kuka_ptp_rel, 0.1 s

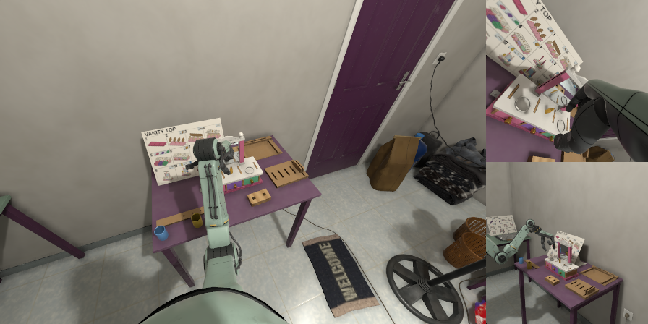R joints 13 30 111 -18 -97 -11, 671 -200 231, -1 -33 -94, 95 -29 9, 36, tips 19 18 149, 20 94 150, 8 53 90, -13 48 80. Torso joints 580. Base. Head -23 43. Camera 106 -33 805, 67 -29 -69, -40 -92 0

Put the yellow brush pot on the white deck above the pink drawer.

PTP_REL {A1 -1.10, A2 -3.14, A3 2.58, A4 0.42, A5 0.81, A6 2.28}
GRIP(34.9)
